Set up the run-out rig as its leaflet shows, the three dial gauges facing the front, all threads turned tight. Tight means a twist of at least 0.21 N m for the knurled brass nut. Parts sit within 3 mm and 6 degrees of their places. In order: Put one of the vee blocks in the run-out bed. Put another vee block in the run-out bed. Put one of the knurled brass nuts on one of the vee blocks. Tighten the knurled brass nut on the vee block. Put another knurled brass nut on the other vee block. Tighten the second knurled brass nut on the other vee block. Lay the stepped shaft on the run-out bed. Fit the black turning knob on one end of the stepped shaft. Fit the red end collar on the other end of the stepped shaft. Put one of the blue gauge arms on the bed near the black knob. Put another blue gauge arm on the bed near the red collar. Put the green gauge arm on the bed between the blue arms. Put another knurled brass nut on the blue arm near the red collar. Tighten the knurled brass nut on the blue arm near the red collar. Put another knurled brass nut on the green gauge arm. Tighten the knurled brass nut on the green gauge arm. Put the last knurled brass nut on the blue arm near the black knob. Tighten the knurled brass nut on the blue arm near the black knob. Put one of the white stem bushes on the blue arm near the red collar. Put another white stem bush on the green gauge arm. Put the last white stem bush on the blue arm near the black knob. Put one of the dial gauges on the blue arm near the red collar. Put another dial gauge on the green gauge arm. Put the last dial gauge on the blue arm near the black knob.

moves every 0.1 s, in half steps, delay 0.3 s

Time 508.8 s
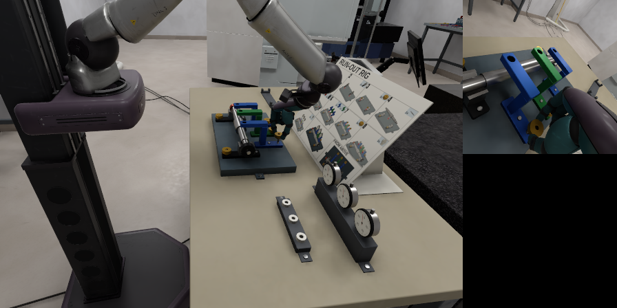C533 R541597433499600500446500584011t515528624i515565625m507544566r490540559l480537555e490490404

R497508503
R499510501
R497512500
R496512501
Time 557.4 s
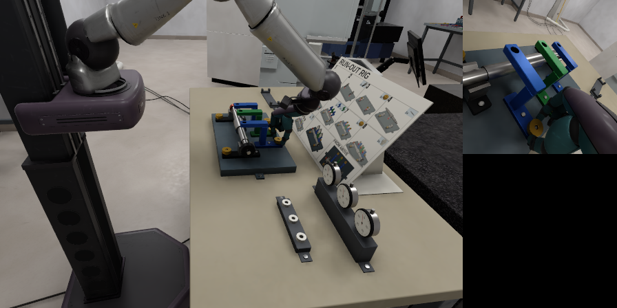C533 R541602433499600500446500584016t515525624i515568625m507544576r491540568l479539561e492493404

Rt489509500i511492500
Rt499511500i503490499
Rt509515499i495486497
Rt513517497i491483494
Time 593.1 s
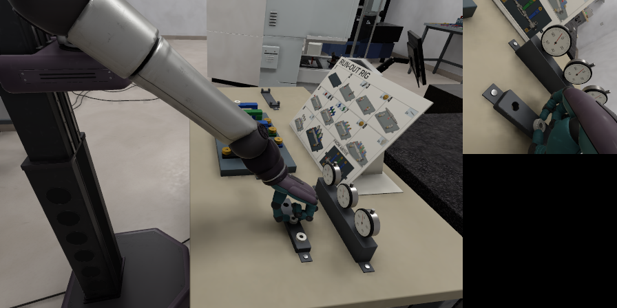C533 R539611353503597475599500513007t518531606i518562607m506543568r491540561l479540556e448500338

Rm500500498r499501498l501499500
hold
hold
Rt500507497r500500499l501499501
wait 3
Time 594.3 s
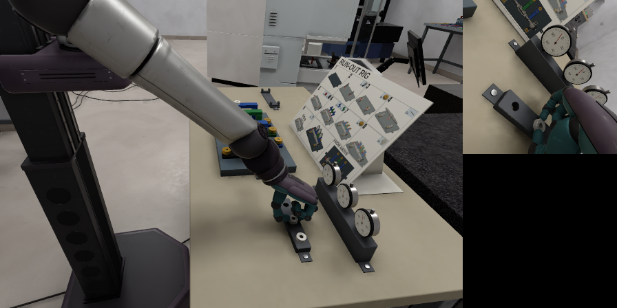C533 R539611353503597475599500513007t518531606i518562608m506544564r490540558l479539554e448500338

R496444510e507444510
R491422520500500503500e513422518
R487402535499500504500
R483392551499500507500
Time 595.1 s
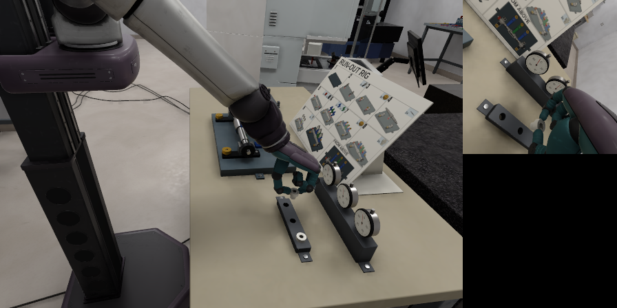C533 R537592358501597474599502513007t518531606i518562608m506544564r490540558l479539554e448483341

R458480626499500510500e544478536
R460486627499500510500e549488536
R458490629499500510500e555492538
R460490627499498510500e559496543
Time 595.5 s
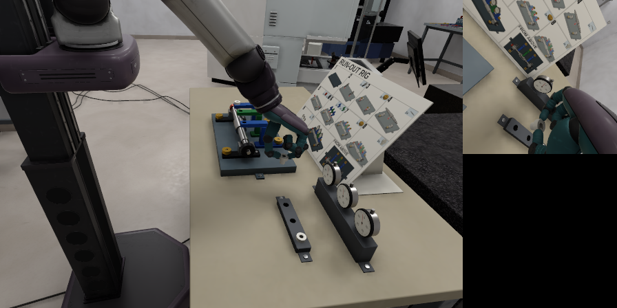C533 R532582376496596473599508513007t518531606i518562608m506544564r490540558l479539554e451468349

R458490629499498510500e562498548
R458490629499500510500e565502551
R458492629499500510500e568506557
R458492629499500510500e569508561
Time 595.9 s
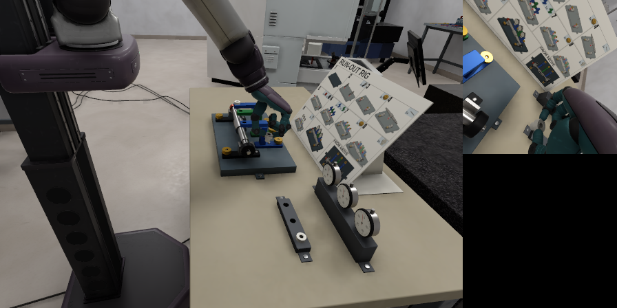C533 R525580397490596473598514513007t518531606i518562608m506544564r490540558l479539554e459466355

R458492629499500510500e569512567
R458492629499500510500e569514572
R458492629499500510500e568516577
R461494623500500508500e563520581
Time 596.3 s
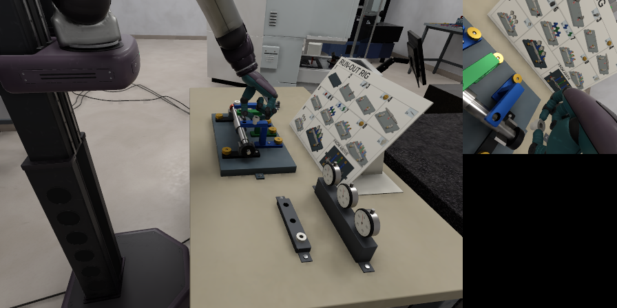C533 R519579419485595472597519513007t518531606i518562608m506544564r490540558l479539554e470466365

R468510599499500507500e556528568
R478528569
R487528535
hold
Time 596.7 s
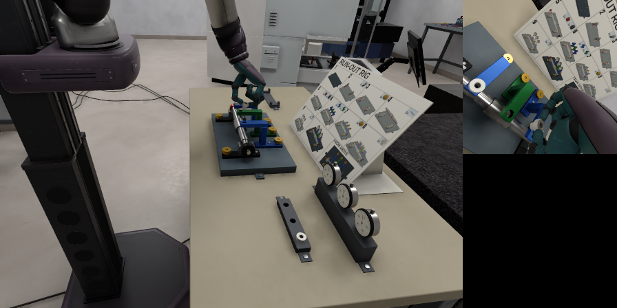C533 R511578442480594471596525513007t518531606i518562608m506544564r490540558l479539554e484468381

R496504504
hold
hold
hold
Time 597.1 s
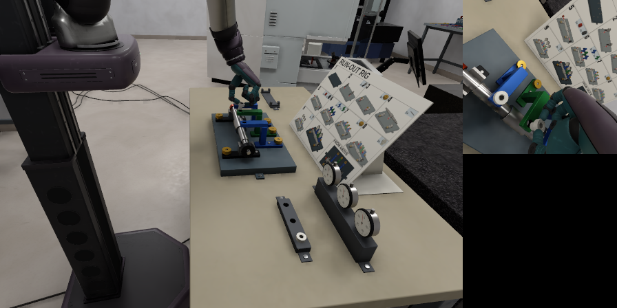C533 R510581446479593471596526512007t518531606i518562608m506544564r490540558l479539554e488472385

hold
R497504503496498499500
R497506506492496497500
R499510507492496497500
R497508506
R499506501
R499504501
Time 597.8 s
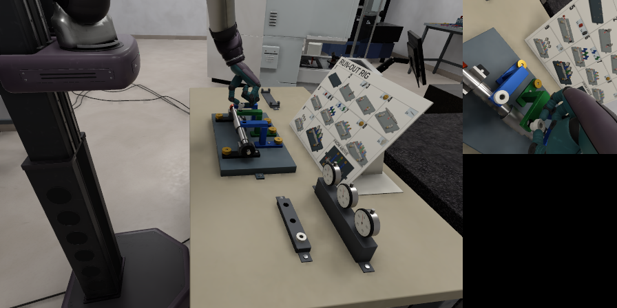C533 R510582446480593468596525513007t518531606i518562608m506544564r490540558l479539554e489472388

R500504503
hold
R501504501
R501502501500500497500
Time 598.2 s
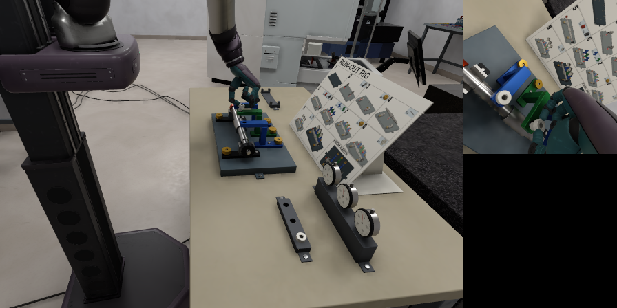C533 R510583446481592467596525513007t518531606i518562608m506544564r490540558l479539554e490473389

R497502500501500487500
R493500501503500475500
R490502501504500465500e507512504
R490502501504502462500e510520507
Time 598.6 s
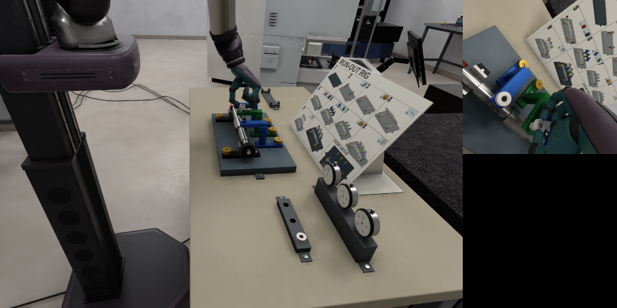C533 R511583447481592467596524513007t517531606i518562608m506544564r490540558l479539554e490473389

R492502503503502469500
R493502501503500480500
R494504503501500490500
hold
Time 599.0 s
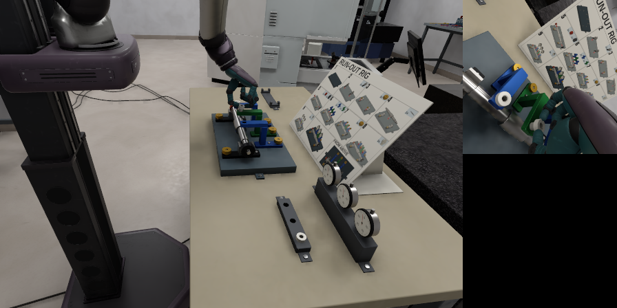C533 R510584446499595469599506513007t517531606i518562608m506544564r490540558l479539554e492475391

R496504501
hold
hold
hold
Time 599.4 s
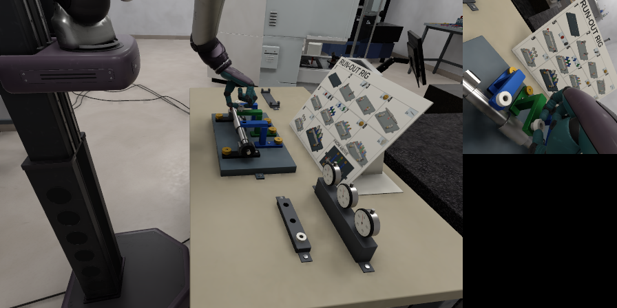C533 R510584446505595470599499513007t517531606i518562608m506544564r490540558l479539554e492476391

hold
R497502503
R497504503
R497508503
R499510501
R499510501
R496508501
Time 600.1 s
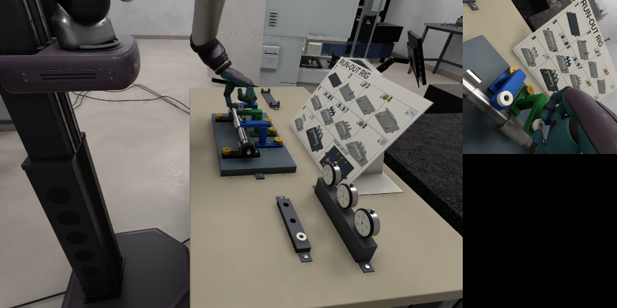C533 R510585447505595470599499513007t517531606i518562608m506544564r490540558l479539554e493477392

hold
hold
hold
Rt501504498i501496498l500499500
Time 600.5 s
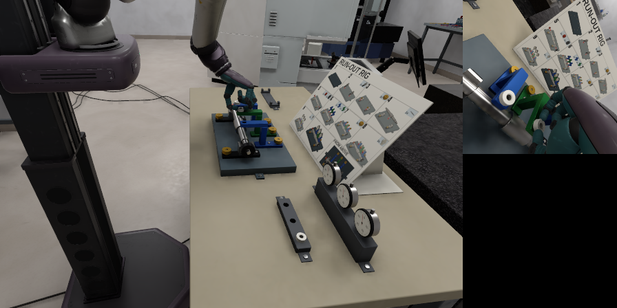C533 R510586447505595470599499513007t517531606i518562608m506544564r490540558l479539554e493478392

Rt501500500i500499500l500500501
Rt500498500i500502500l500501500
Rt499495501i499504500l500501500
Rt499495501i499504500
Rt500497500
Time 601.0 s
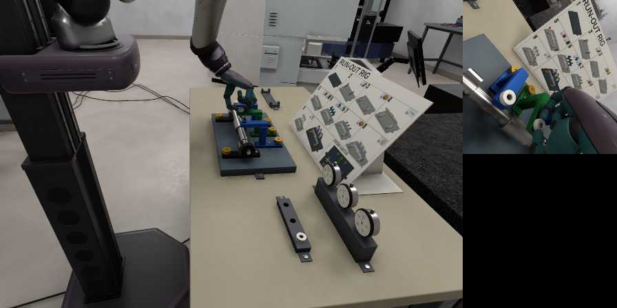C533 R510586447505595470599499513007t518531606i518562608m506544564r490540558l479538554e493478392

Ri499503500
Rt500500499i500503501
R499490504
R499470507
R504462484m500500501r500500501l501500501e475466469
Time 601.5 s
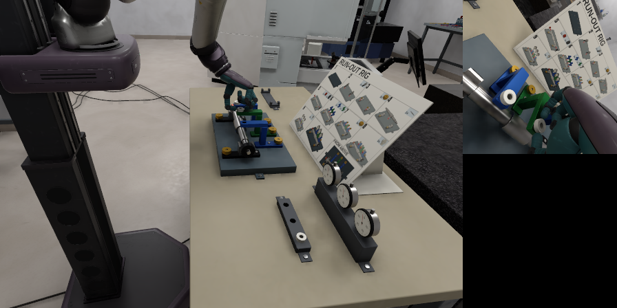C533 R510586446505595470599499513014t517526606i517567607m506544564r490540557l478539554e493478392

R516470445m500500505r500500503l501500502e458462432
R526488401i500499499m500500506e442466405
R532500379501500501500m500500506r500500506l500500502e430468395
R533506371i500499500m500500505l500500502e426472399
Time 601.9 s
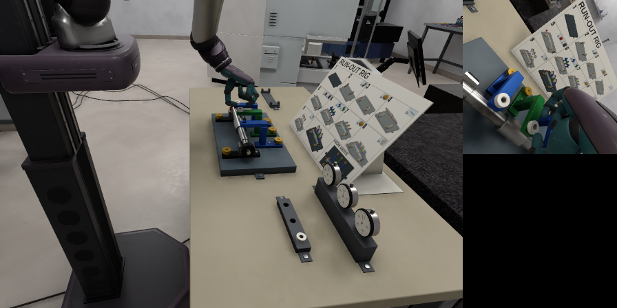C533 R511582446505595470599499513015t517526606i517568608m506543565r490540558l479539554e492475391

R535510373503500500500m500500504r500500504e423476408
R535510370r500500502l500500502e424480418
R533510371r500500502e425484428
R533510371l500500502e430486435
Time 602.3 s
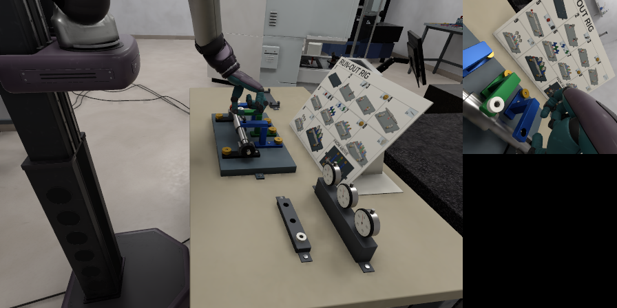C533 R517582423504595471599500513014t517526606i517567608m506543573r490540564l479539557e478468372

R533510371503500500500e434492445
R533510371e439496450
R535510370e446500457
R535510370e456506464
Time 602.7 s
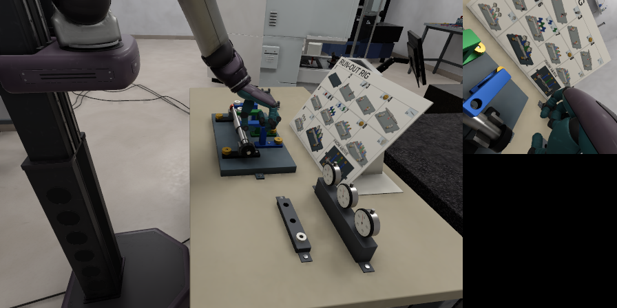C533 R523583404504596471599499513014t517526606i517567608m506543574r490540566l478539559e469465363

R535510373e466510472
R533510371501500501500e475510477
R533510371
R533510371
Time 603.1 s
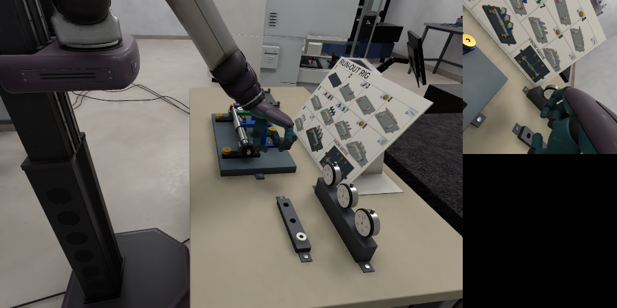C533 R530586379504596472599500513014t517526606i517567608m506543574r490540566l478539560e457464354

R533510371501500499500
R532526381
R527554394501500499500
R520576421
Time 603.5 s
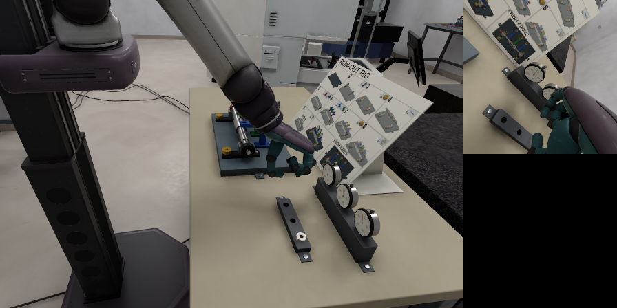C533 R536587357503596473599501513014t517526606i517567608m506543574r490540566l478539560e454466352

R512584449
R504566476500500500500
R500540492
hold
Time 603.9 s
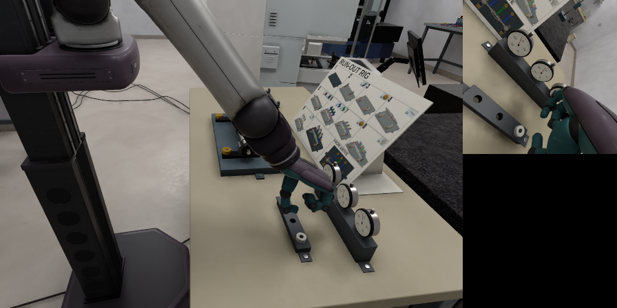C533 R540598341503597474599500513014t517526606i517567608m506543574r490540566l478539560e456477347

hold
hold
hold
R494518503
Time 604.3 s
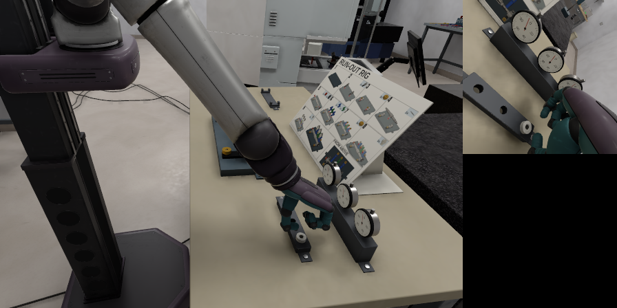C533 R541603340503597474599500513014t517526606i517567608m506543574r490540566l478539560e456482345

R493538501
R493548501
R496542501
R496526501
hold
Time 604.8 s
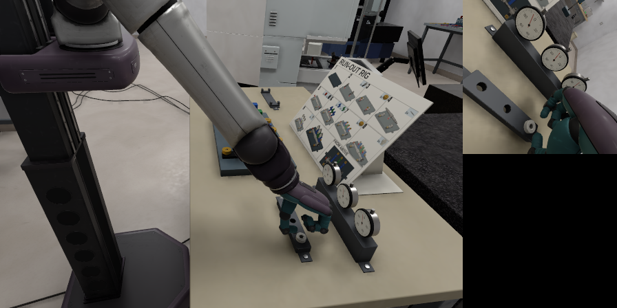C533 R540608340503597474599501513014t517526606i517567608m506543574r490540566l478539560e456487344

hold
hold
R499500501
Rt500505500i500495500
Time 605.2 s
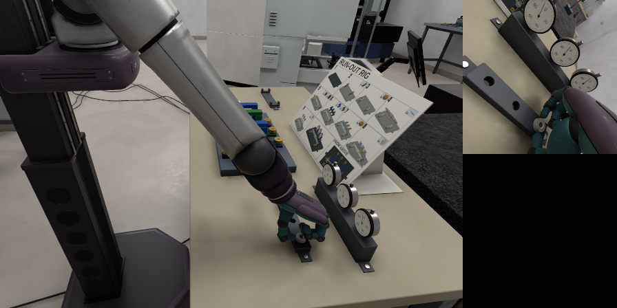C533 R540611340503597474599500513014t517526606i518567608m506543574r490540566l478539560e456490343

hold
Ri500495500
R496500501t500501500
Rt500500499i500497499r500500499l501500499
Rt501503498i501495497m500500497r500500497l501500497
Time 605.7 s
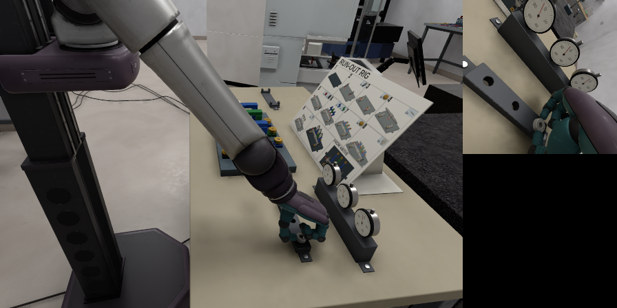C533 R541611340503597474599500513009t517530606i518564608m506543574r490540566l478539560e456490343

Rt501506497i501493496
Ri501494497m500500497r500500497l501500497
Rt500507498i501492498m500500497r500500497l501500497
Rm500500497
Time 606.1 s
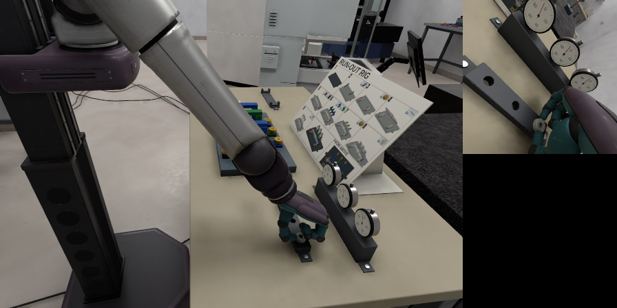C533 R540612340503597474599500513007t517530606i518562607m506543572r490540564l479539557e456490343

Rt501506498m500500497r500500497l500500498
Ri501492496m500500497r500500497l500500498
Rl501499500
Rm500500498
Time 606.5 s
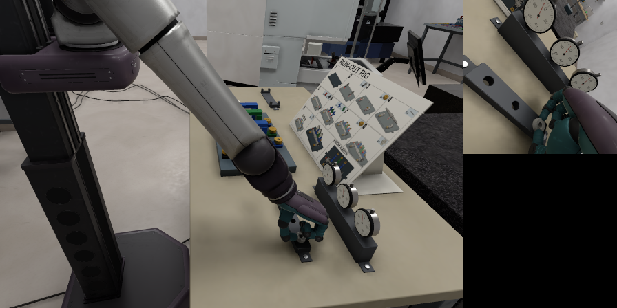C533 R540611340503597474599500513007t517531606i518562608m506543568r491540561l480539555e456490343

hold
hold
hold
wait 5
R497486503
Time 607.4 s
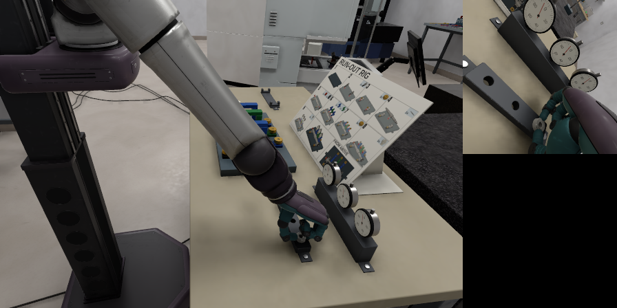C533 R540611340503597474599500513007t518531606i518562608m506543565r491540559l480538554e456490343

R496472504
R491452523e507456516
R484444544500500503500e511444523
R476446575500500506500e518434533
R468454599500500508500e530436541
R463462616499500510500e537438548
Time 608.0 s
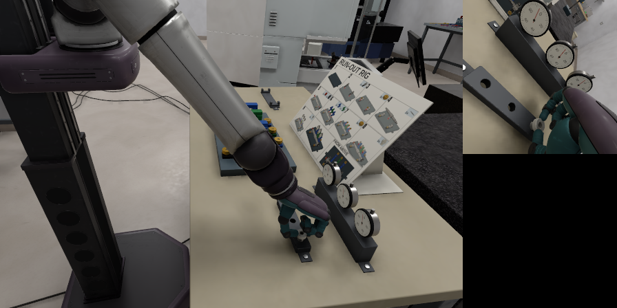C533 R540607341503597474599500513007t518531606i518562608m506543565r491540559l480538554e456484345

R461466620499500510500e539440554
R460466619497500511500e542444560
R460466619499500510500
R461466620499500510500
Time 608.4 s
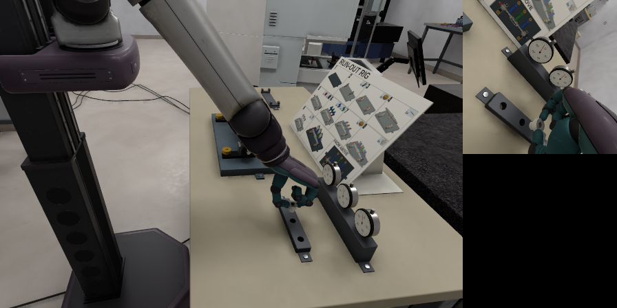C533 R536599355500597474599504513007t518531606i518562608m506543565r491540559l480538554e458475349

R461466620499500510500
R461466620499500510500e543450578
R461466620499500513500e539454579
R460466621500500511500
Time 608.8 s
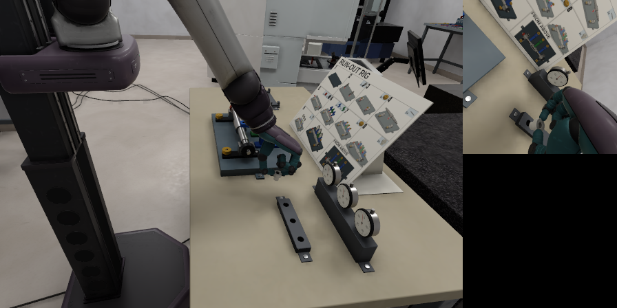C533 R529594375494596473599510513007t518531606i518562608m506543565r491540559l480538554e463466358

R460466621500500511500
R458466620499500510500e531464582
R460466619497500511500e528468579
R461466620499500510500e524474575
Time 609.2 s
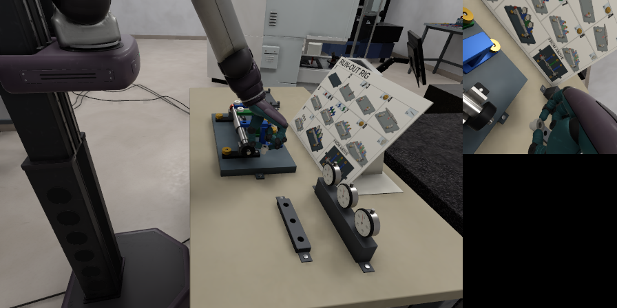C533 R523588395488595472598516513007t518531606i518562608m506543565r491540559l480538554e469457371

R463470616499500510500e522482571
R468492593499500507500
R477514565499500507500
R486522534
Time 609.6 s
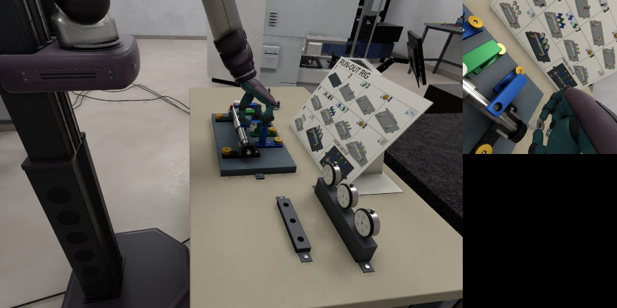C533 R517582415483594472597522513007t518531606i518562608m506543565r491540559l480538554e473451384

hold
R496504504
hold
hold
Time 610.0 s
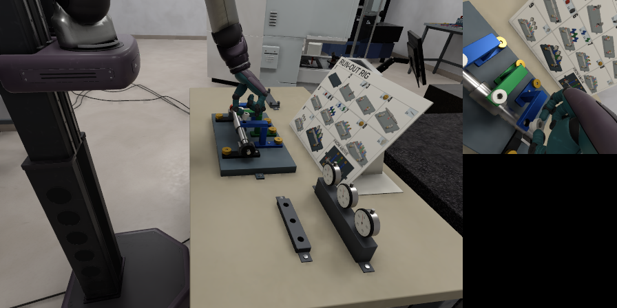C533 R513582428479593471596526513007t518531606i518562608m506543565r491540559l480538554e478452392

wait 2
R497504503496500501500
R499506504491498506500
R499508504
R499508504
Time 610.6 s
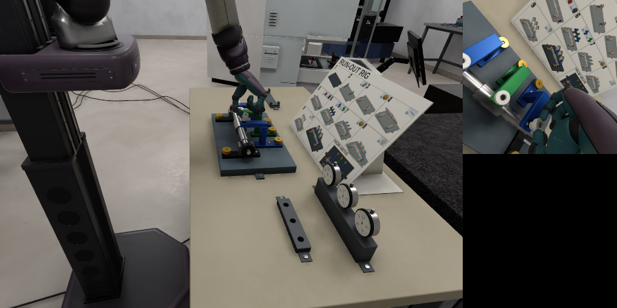C533 R513582428478593471596526513007t518531606i518562608m506543565r491540559l480538554e479452393

hold
R499504501
R501504501
hold
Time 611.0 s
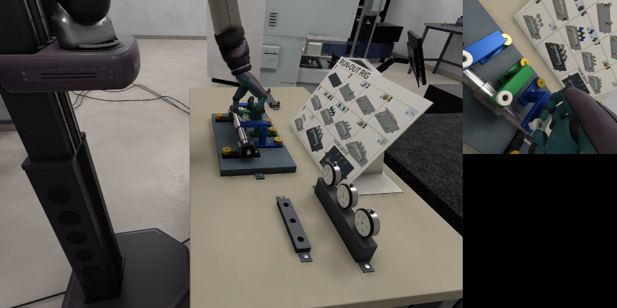C533 R513584428476592467595529513007t518531606i518562608m506543565r491540559l480538554e480453395

R500502503
R499502501500500497500
R496502501501500487500
R494502500503500475500
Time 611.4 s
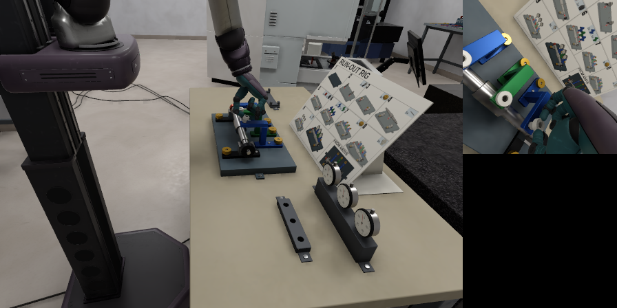C533 R513584428476592467595529513007t518531606i518562608m506543565r491540559l480538554e481454395

R490502501504500465500
R489502503504500462500
R490502504504500470500
R492502503503500480500
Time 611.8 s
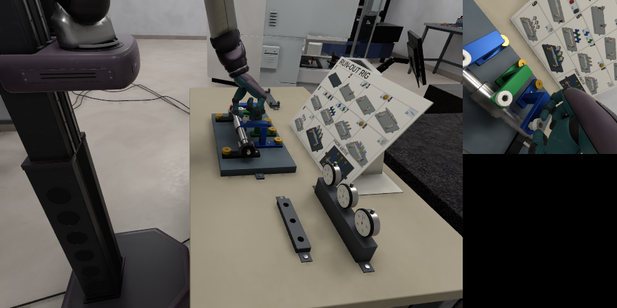C533 R513584428484593468597521513007t518531606i518561608m506543565r491540559l480538554e481454394

R496504501
R496504501
hold
hold
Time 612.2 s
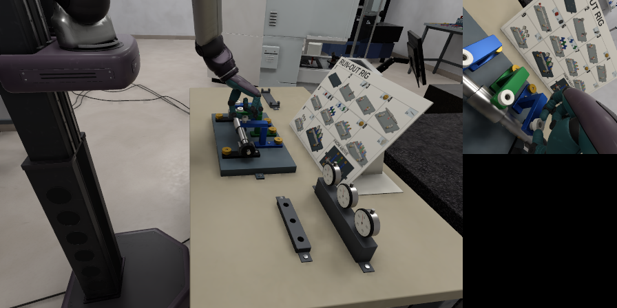C533 R513585428500596470599504513007t518531606i518562608m506543565r491540559l480538554e483458392

hold
R496504501
R496506501
R496510501
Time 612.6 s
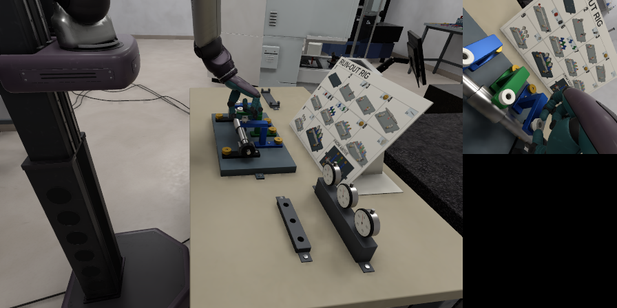C533 R513585428500596470599504513007t518531606i518562608m506543565r491540559l480538554e483459392

R499512501
R499510501
hold
hold
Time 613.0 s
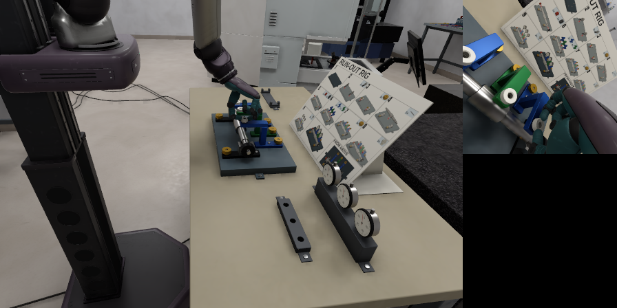C533 R513586428500596470599504513007t518531606i518562608m506543565r491540559l480538554e484460392

Rt500504498i501494497l499500500
Rt500502499i500498499l499500500
Rt500499500i500501500l501500500
Rt500496501i500503500l501500500
Rt500495500i500504500
hold
Ri499503500
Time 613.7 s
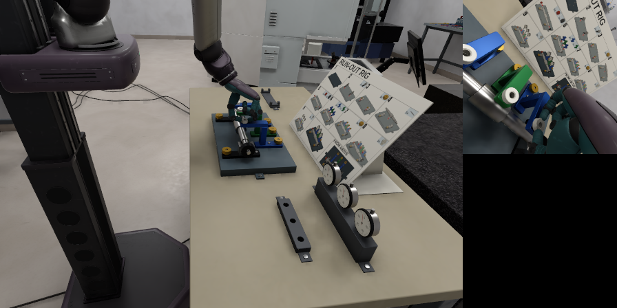C533 R513587428500596470599504513007t518531607i518562608m506543565r491540559l479538554e485461392

hold
R497498503i499502501
R496486507e493494493
R496470510e483480500
R496456513m500500503r500500502l500500501
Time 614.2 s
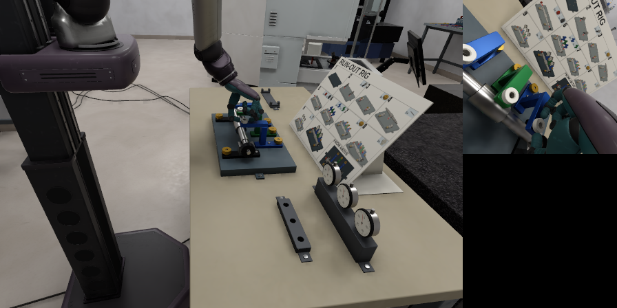C533 R513587428500596470599504513014t518526607i517566607m506543565r491540559l479538554e485461392

R497450511m500500506r500500503l500500502
R497462508m500500506r500499503l500501504
Rm500500505
Rm500500503r499500502l500500502
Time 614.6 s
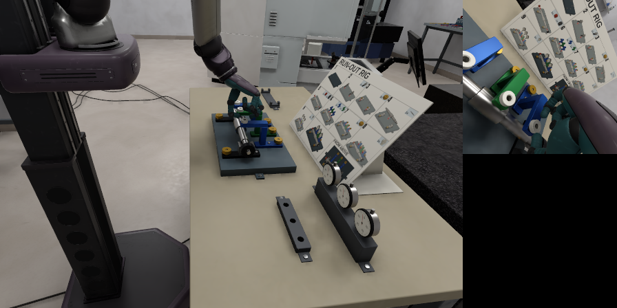C533 R513583429500596470599504513015t518526607i517568608m506543566r491540559l479538554e483458392

Rm500500502r500500502l500500502
R497500503r500500502
Rr500500502
Rt500498504i500504506m500500505
